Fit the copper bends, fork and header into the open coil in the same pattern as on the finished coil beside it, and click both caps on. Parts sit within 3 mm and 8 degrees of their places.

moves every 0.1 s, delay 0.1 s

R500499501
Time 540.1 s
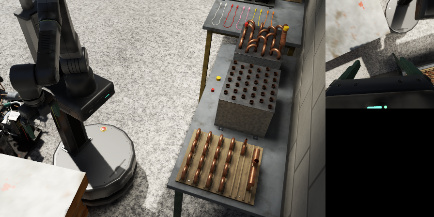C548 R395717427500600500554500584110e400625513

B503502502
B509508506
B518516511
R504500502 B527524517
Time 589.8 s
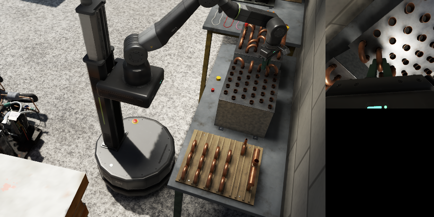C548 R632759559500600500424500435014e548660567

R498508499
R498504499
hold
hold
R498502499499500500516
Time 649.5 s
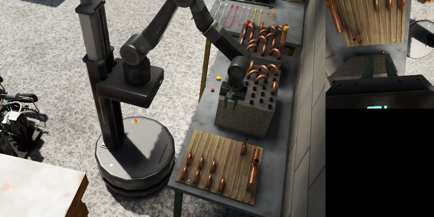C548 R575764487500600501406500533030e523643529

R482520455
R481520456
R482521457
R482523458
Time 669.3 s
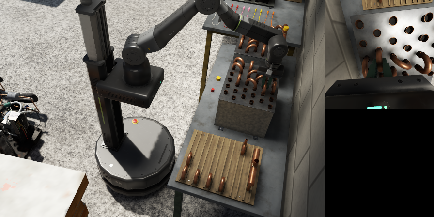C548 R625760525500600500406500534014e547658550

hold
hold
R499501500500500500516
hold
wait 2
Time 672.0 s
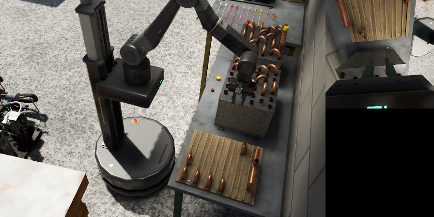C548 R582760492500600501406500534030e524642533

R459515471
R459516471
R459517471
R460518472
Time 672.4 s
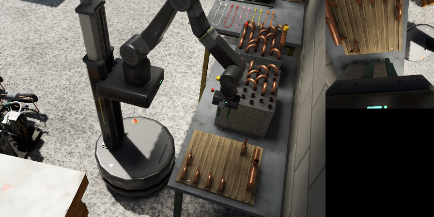C548 R564767478500600501406500534030e519643524

R461519472
R461520472
R461522472
R462523473
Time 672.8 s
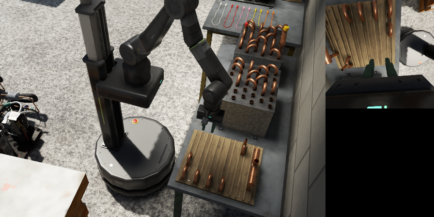C548 R547776465500600501406500534030e516646513

R465525475
R469527478
R479526486
R490522494
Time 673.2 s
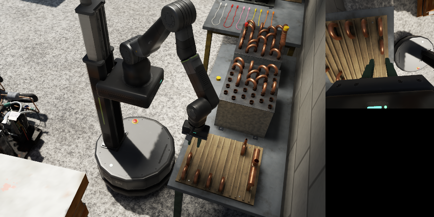C548 R533788454500600501406500534030e515653501

R497516499
R499510501
R499504501
hold
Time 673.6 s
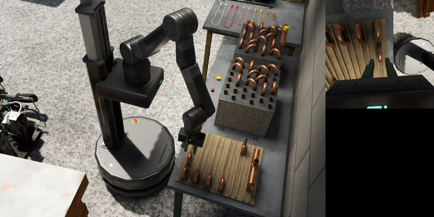C548 R532795453500600501406500534030e516657498

hold
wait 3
R500499502
R500499503
R500499502
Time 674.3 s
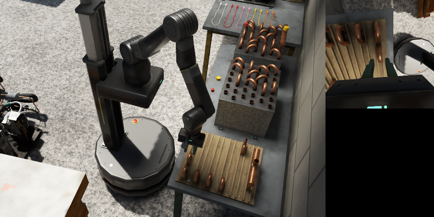C548 R532795454500600500406500534030e516656498

hold
hold
R499505501
R500511502
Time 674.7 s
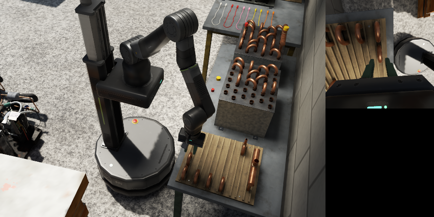C548 R532795454500600500406500534030e516656498

R500517502
R500522502
R500520501
R499516501
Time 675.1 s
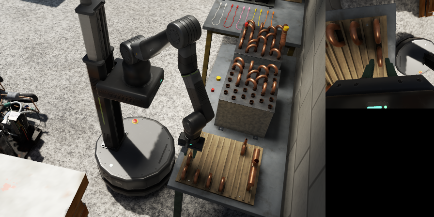C548 R532805454500600501406500534030e520663494

R499511502
R499506501
R500502501
hold
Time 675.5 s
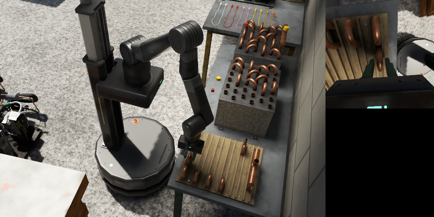C548 R532808454500600500406500534030e521666492

R500499501499500500470
R499499501
R499499501500500500500
hold
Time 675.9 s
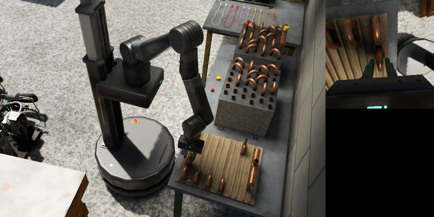C548 R532808454500600500406500534030e521666492

hold
hold
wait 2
R500493501
R500486502
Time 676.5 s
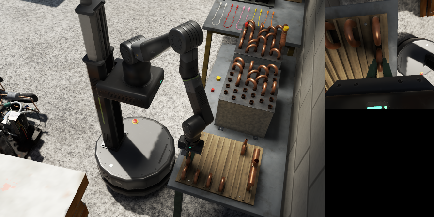C548 R532807454500600500406500534014e521665493

R502476505
R507467509500501500500
R515461516500506500500
R521459524500512500500
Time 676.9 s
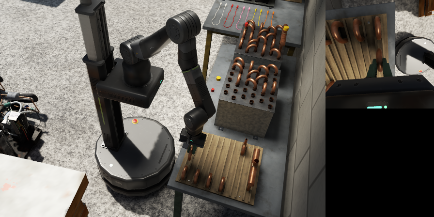C548 R536794458500600500407500538014e518655501

R525460529500515500500
R527462530500516500500
R528465532501517500500
R529467533501517500500
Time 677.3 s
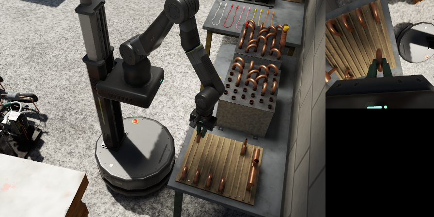C548 R547778471500600500419500559014e517644517

R529468534500517500500
R530470535500517500500
R531471535500517499500
R532472535500517499500
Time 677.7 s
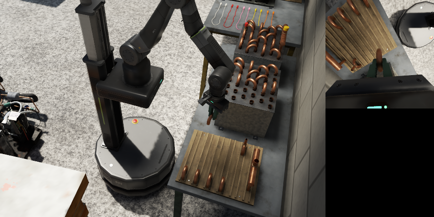C548 R561764486500600499437500578014e516638531

R532474536501517500500
R532475536501517500500
R533477536500517500500
R533479538500517500500
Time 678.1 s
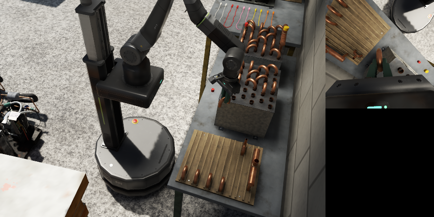C548 R573754500500600500456500590014e516636539

R534481538500517499500
R534484538501516499500
R532492537501511500500
R529501533500505500500
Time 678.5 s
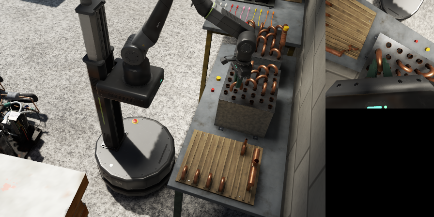C548 R590747519499600500481500598014e520637549

R520511522500502499500
R510516511
R502515504
R499511501
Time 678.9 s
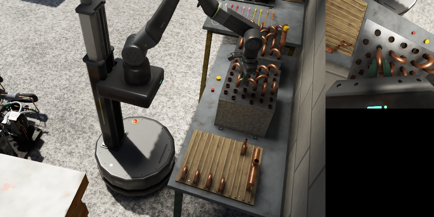C548 R596753525500600500482500598014e526640551

hold
R499501499
hold
hold
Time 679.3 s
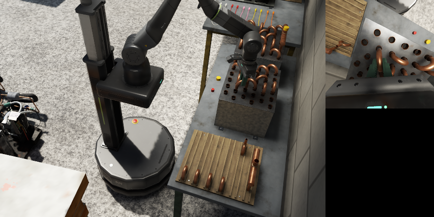C548 R596755525500600500482500598014e527641551

hold
hold
hold
R498499499
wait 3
R499504500
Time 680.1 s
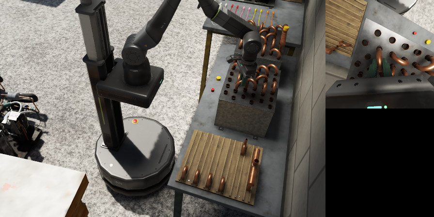C548 R596755525500600500482500598014e526640551

R499508500
R499510500
R498509500
R498509500
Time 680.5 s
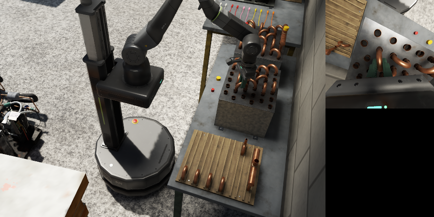C548 R596759525500600500482500598014e528642551

R499508500
R499505500
hold
hold
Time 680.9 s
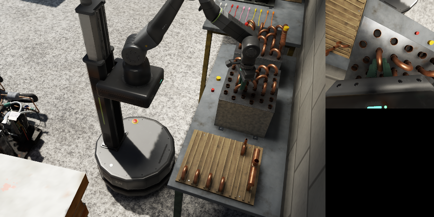C548 R596761525500600500482500598014e530643551

R499502500500500500516
hold
hold
hold
hold
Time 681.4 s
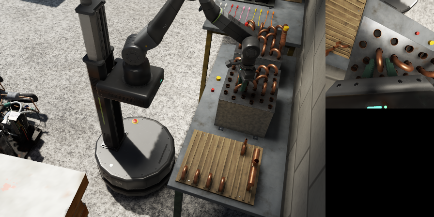C548 R596762525500600500482500598030e530643551

R498498500500500500500
hold
hold
hold
R499494500
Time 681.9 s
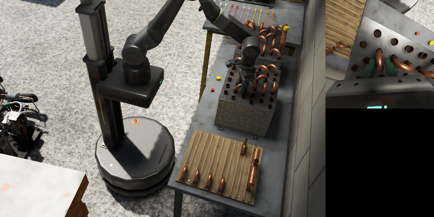C548 R596761525500600500482500598030e530643551

R499487500
R499480499
R498477497
R495481486
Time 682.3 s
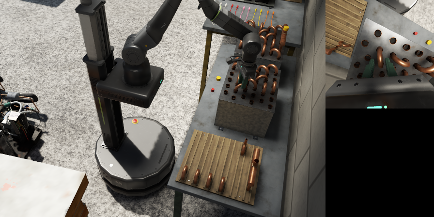C548 R596754524500600500482500598030e526640551

R491488472500499500500
R487497460500493500500
R485503452500487500500
R484508450500484500500
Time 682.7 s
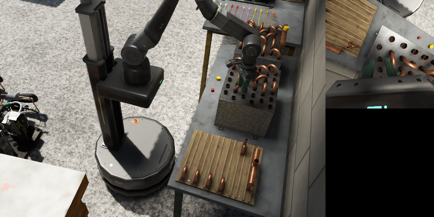C548 R592751511500600500475500597030e524639546

R484511450500483500500
R484512451500483500500
R484513451499483500500
R485515451499483500500
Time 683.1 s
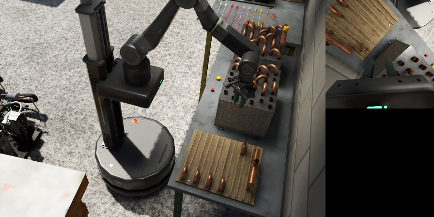C548 R585757486500600500448500586030e526644531

R485515451499484500500
R484516452500484500500
R484517453500483500500
R485519453499483500500
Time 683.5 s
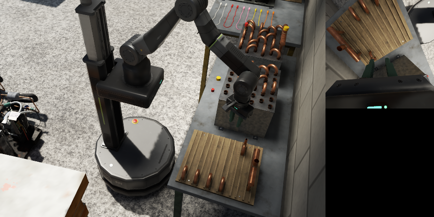C548 R578765464500600501428499570030e527651518

R486519453499483500500
R486520454499483500500
R485521455500484499500
R486523455500484499500
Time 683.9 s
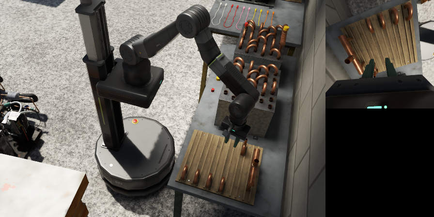C548 R573774443500600501413500549030e528661504

R486524456499484500500
R487527459499489500500
R488528464499495500500
R492527476
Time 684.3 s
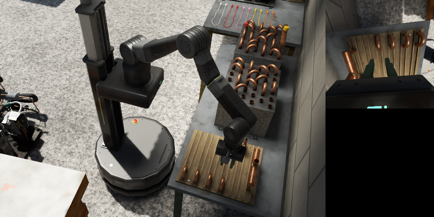C548 R567786424500600501406500534030e529675490

R496523489
R499517498
R499510500
R500504501
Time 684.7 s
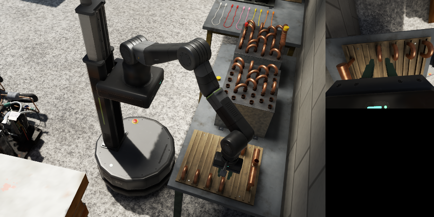C548 R566795421500600500406500534030e530682487

R500500501
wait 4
R500499502
hold
hold
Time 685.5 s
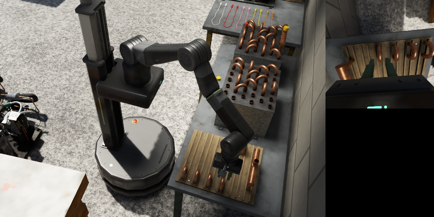C548 R566795421500600500406500534030e530682487

hold
R499507501
R499517501
R499524501
R500526501
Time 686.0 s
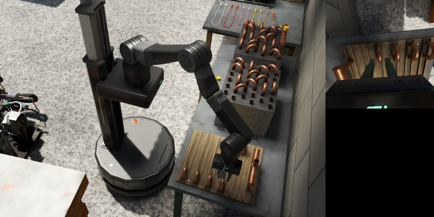C548 R566800421500600500406500534030e531686485

R500520501
R500511501
R499504501
hold
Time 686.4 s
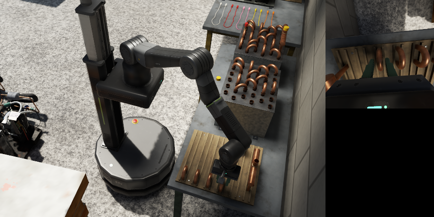C548 R566808421500600500406500534030e533690484

hold
R500498501500499500470
hold
hold
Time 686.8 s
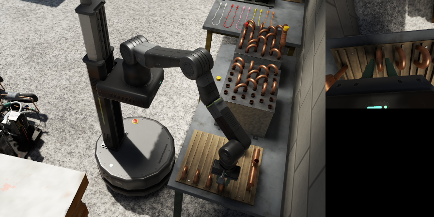C548 R566808421500600500406500533030e533690484

hold
hold
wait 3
R499493501
R499486502
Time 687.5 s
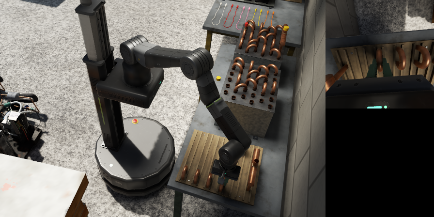C548 R566807421500600500406500533014e532689484

R500476505
R501468509
R502461519
R504458529
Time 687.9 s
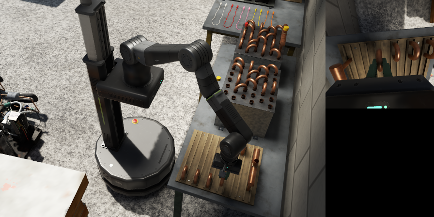C548 R567794425500600500406500533014e530679489

R505460536
R505464540
R505467543
R505469545
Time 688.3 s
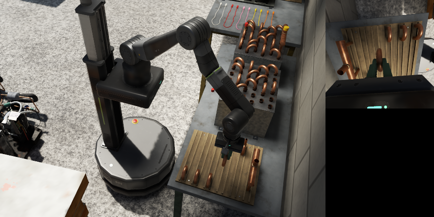C548 R569778442500600499406500533014e528662503

R506472546
R506473547
R506475548
R506476548
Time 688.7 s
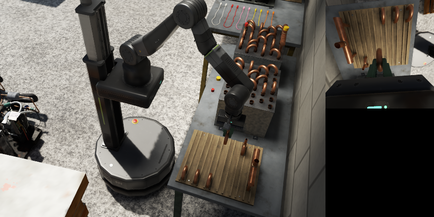C548 R572767463500600499406500533014e525649517

R506477549
R506478549
R506480550
R506482550
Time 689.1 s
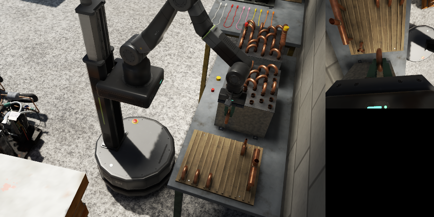C548 R574757484500600499406500533014e520640531

R507483551
R507484551
R506486551
R506488551
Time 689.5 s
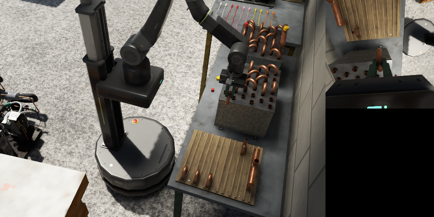C548 R577751507500600499406500533014e515635544

R506493550
R506498546
R504506532
R501512518
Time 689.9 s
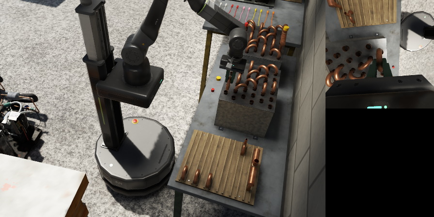C548 R580750526500600499406500533014e513633552

R500512508
R500509502
R499505500
hold
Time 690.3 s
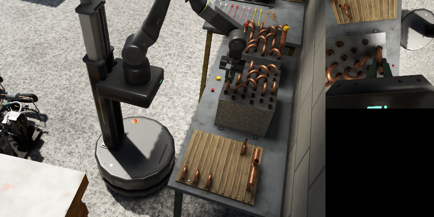C548 R580755528500600500406500533014e516634553

hold
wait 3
R498499499
hold
hold
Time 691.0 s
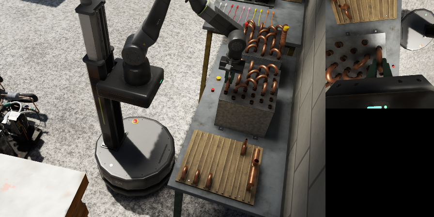C548 R580755528500600500406500533014e516634553

hold
R499504500
R499508500
R499510500
R499510500
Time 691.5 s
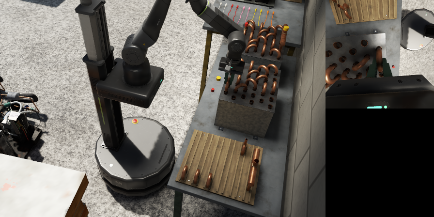C548 R580757527500600500406500533014e517635553

R499509500
R499508500
R499504500
hold
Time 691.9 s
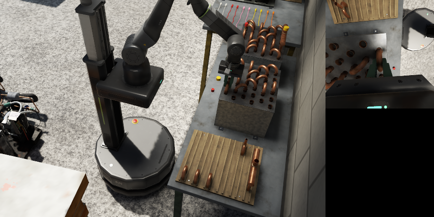C548 R580761527500600500406500533014e520636552

hold
R499502500500500500516
hold
hold
hold
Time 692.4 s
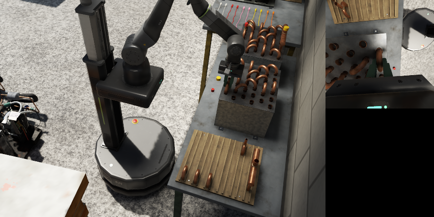C548 R580761527500600500406500533030e520636552

hold
hold
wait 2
R499494500
R499487500
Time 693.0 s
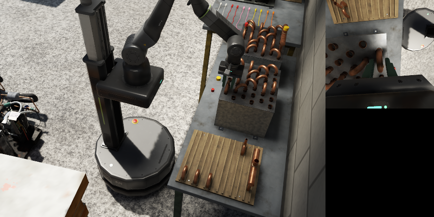C548 R580761527500600500406500533030e520636552

R498480500
R498477497
R495481486
R492488474
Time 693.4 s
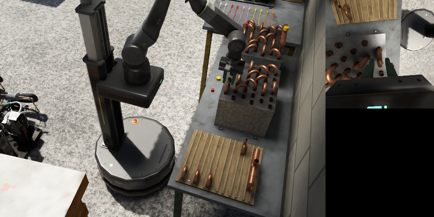C548 R580753526500600500406500533030e514633552

R489497462
R486503453
R485508450
R485510451
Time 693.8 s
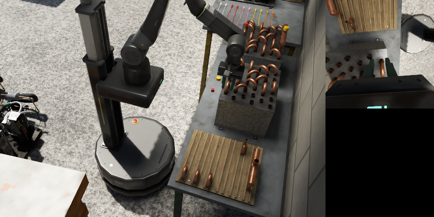C548 R575752508500600500406500533030e514634543

R485512451
R485514451
R486515452
R486515453
